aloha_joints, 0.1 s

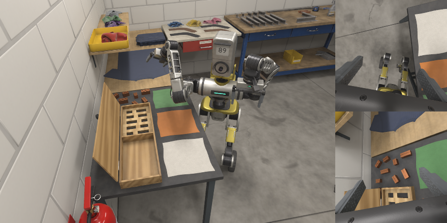R joints 105 -2 16 111 -130 -101 16, 117 -428 1171, -32 -63 -70, -50 74 -45, 110. L joints 150 5 -139 43 -25 115 -155, 444 139 1168, 0 0 -100, 0 -100 0, 110. Torso joints 233. Base. Camera 1338 53 1793, -74 -26 -62, -29 96 -5
[2.626, 0.095, -2.418, 0.747, -0.442, 2.004, -2.709, 1.00, 1.838, -0.043, 0.285, 1.938, -2.264, -1.758, 0.277, 1.00, 0.233, 0.000, 0.000, 0.000]

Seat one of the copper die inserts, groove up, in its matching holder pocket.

[2.626, 0.093, -2.418, 0.742, -0.442, 2.007, -2.710, 1.00, 1.904, -0.066, 0.451, 1.913, -2.268, -1.745, 0.150, 1.00, 0.233, 0.000, 0.000, 0.000]
